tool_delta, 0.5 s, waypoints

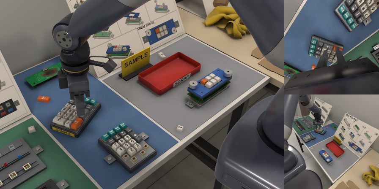R -167 608 643, -5 100 -4, 26 -2 -96, 28. Base. Camera 1477, 0 66 75, 100 0 0

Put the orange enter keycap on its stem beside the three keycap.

R397371522506493544500
